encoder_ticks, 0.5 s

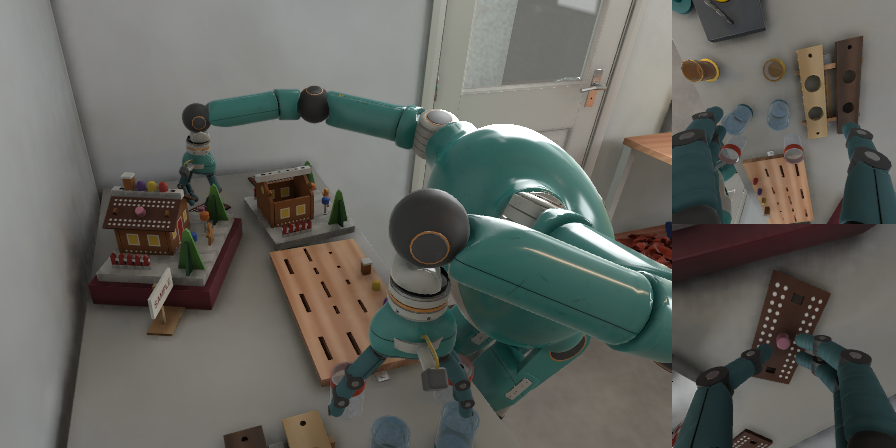R joints 115 59 -90 47 102 -81 34, 686 -365 26, 8 -4 -100, 92 -38 9, 24, tips 0 -21 146, 12 20 146, -12 20 146. L joints 142 118 -93 104 -73 109 13, 377 492 194, 1 0 -100, 100 -7 1, 126, tips 0 75 145, 12 -74 147, -12 -74 147. Torso joints 378. Base. Camera 524 850 652, -15 -85 -51, -99 16 3
3352,2724,1020,2584,3211,1124,2439,24,0,-21,146,12,20,146,-12,20,146,3663,3394,992,3236,1217,3286,2198,126,0,75,145,12,-74,147,-12,-74,147,378,0,0,2048

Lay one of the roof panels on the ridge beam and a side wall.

3342,2725,989,2602,3223,1165,2445,20,0,-17,145,12,17,146,-12,16,146,3663,3393,992,3235,1217,3286,2198,126,0,75,145,12,-74,147,-12,-74,147,378,0,0,2048
